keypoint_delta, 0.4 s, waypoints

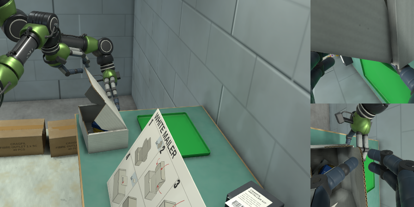R -237 503 1192, 59 57 56, 58 -79 20, 14, tips 0 -15 146, 12 16 147, -12 16 147. L -120 659 1233, 26 47 -84, 16 84 52, 86, tips 0 52 145, 12 -51 147, -12 -51 146. Base. Camera 1585, 3 47 88, 100 -6 0

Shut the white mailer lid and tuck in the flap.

R514515504506491503490513498t500510500i500492500m500492500 L500500500500497498501504503t500500500i500501500m500500500 B500500500
